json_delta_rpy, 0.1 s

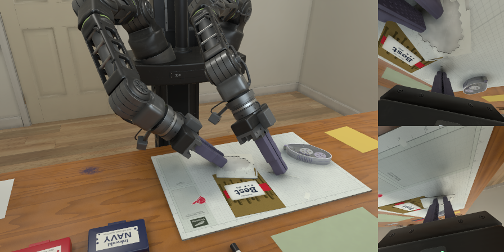R 649 -113 23, 7 75 -66, -100 9 0, 16. L 728 5 22, 49 37 -79, -60 80 0, 2. Camera 1189 -362 412, -85 27 -45, 31 95 -1

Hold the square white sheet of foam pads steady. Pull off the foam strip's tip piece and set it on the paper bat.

{"left": {"grip": 0.16}}
